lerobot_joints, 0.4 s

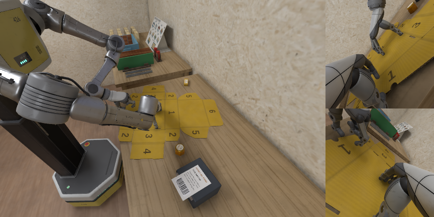R joints 72 36 -114 68 -12 24 73, 645 -55 15, 11 5 -99, 1 100 5, 104, tips 9 -11 132, 24 108 136, 6 113 135, -11 113 131. L joints 58 23 -111 113 7 -106 119, 478 35 20, 22 25 -94, -97 -3 -24, 23, tips 15 -23 122, 17 -77 124, 6 -47 80, -11 -43 72. Torso joints 822. Base. Camera 718 -643 614, -4 74 -67, 100 0 -6
{"right_j1.pos": 71.7, "right_j2.pos": 35.6, "right_j3.pos": -113.8, "right_j4.pos": 67.5, "right_j5.pos": -12.4, "right_j6.pos": 23.8, "right_j7.pos": 73.4, "right_grip.pos": 100, "right_thumb_x.pos": 8.7, "right_thumb_y.pos": -11.1, "right_thumb_z.pos": 132.1, "right_index_x.pos": 24.4, "right_index_y.pos": 107.9, "right_index_z.pos": 135.9, "right_middle_x.pos": 6.3, "right_middle_y.pos": 112.7, "right_middle_z.pos": 135.4, "right_ring_x.pos": -11.4, "right_ring_y.pos": 113.2, "right_ring_z.pos": 131.3, "left_j1.pos": 58.2, "left_j2.pos": 22.9, "left_j3.pos": -110.9, "left_j4.pos": 113.3, "left_j5.pos": 7.0, "left_j6.pos": -106.2, "left_j7.pos": 119.0, "left_grip.pos": 22, "left_thumb_x.pos": 15.1, "left_thumb_y.pos": -22.9, "left_thumb_z.pos": 122.2, "left_index_x.pos": 17.2, "left_index_y.pos": -77.3, "left_index_z.pos": 123.5, "left_middle_x.pos": 6.2, "left_middle_y.pos": -46.7, "left_middle_z.pos": 80.2, "left_ring_x.pos": -11.1, "left_ring_y.pos": -43.4, "left_ring_z.pos": 71.7, "t1.pos": 821.6, "forward.pos": 0.0, "left.pos": 0.0, "turn_left.pos": 0.0}

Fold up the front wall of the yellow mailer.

{"right_j1.pos": 70.4, "right_j2.pos": 33.9, "right_j3.pos": -114.4, "right_j4.pos": 64.7, "right_j5.pos": -12.2, "right_j6.pos": 24.8, "right_j7.pos": 72.6, "right_grip.pos": 87, "right_thumb_x.pos": 9.7, "right_thumb_y.pos": -5.6, "right_thumb_z.pos": 133.3, "right_index_x.pos": 25.9, "right_index_y.pos": 97.9, "right_index_z.pos": 137.9, "right_middle_x.pos": 6.8, "right_middle_y.pos": 112.7, "right_middle_z.pos": 135.8, "right_ring_x.pos": -11.4, "right_ring_y.pos": 113.0, "right_ring_z.pos": 131.4, "left_j1.pos": 58.7, "left_j2.pos": 23.2, "left_j3.pos": -110.4, "left_j4.pos": 113.1, "left_j5.pos": 7.3, "left_j6.pos": -105.8, "left_j7.pos": 118.6, "left_grip.pos": 7, "left_thumb_x.pos": 18.2, "left_thumb_y.pos": -40.0, "left_thumb_z.pos": 118.2, "left_index_x.pos": 17.3, "left_index_y.pos": -78.0, "left_index_z.pos": 124.0, "left_middle_x.pos": 6.2, "left_middle_y.pos": -46.7, "left_middle_z.pos": 80.2, "left_ring_x.pos": -11.1, "left_ring_y.pos": -43.4, "left_ring_z.pos": 71.8, "t1.pos": 820.3, "forward.pos": 0.0, "left.pos": 0.1, "turn_left.pos": 0.0}
